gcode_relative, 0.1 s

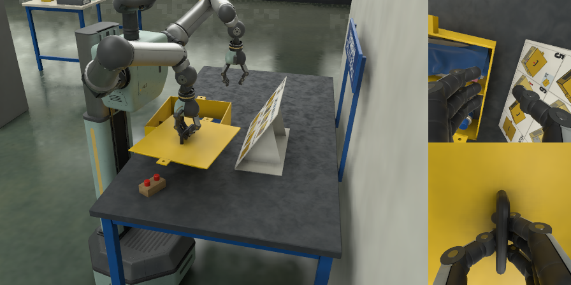R 373 -144 186, -2 4 -100, -99 -12 1, 0, tips 0 -4 141, 23 -1 143, 0 7 146, -23 -2 144. L 385 300 243, 1 -1 -100, 95 32 0, 41, tips 0 26 145, 23 -33 146, 0 -32 147, -23 -33 147. Base. Camera 1012 -1338 912, -35 80 -49, 91 41 1

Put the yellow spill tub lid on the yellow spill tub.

T1 G91 G1 X-0.7 Y14.8 Z-0.5 A0.0 B-0.5 C3.4 S0.0
T2 G91 G1 X0.0 Y0.0 Z0.0 A0.0 B0.0 C0.0 S41.2
